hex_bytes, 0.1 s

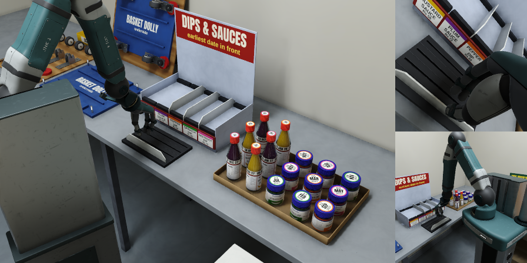R -213 870 1218, -6 99 -13, 67 14 73, 15, tips 15 32 125, 24 62 126, 6 62 125. Base. Camera 963, -2 58 81, 100 3 0

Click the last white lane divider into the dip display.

81281A8B7800800800D75800800800800800800800800800800800800
